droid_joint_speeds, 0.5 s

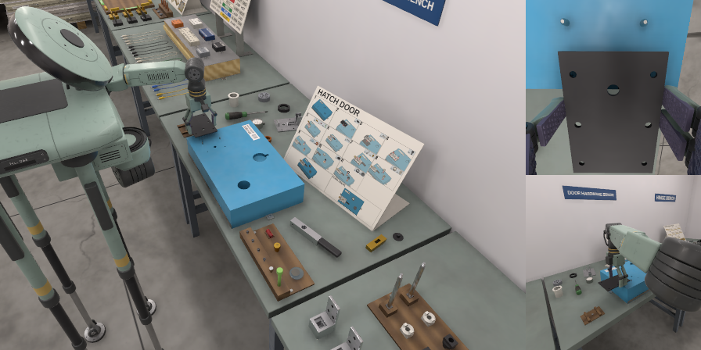R joints -101 108 74 121 67 94 67, 538 230 117, 0 1 -100, -100 0 0, 93. Torso joints 607. Base. Camera 156 -1061 1042, 34 66 -67, 89 -45 0

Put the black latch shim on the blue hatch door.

[0.28, 0.01, -0.10, 0.21, -0.08, -0.02, -0.50, 0.30, 0.002, 0.000, 0.000, 0.000]
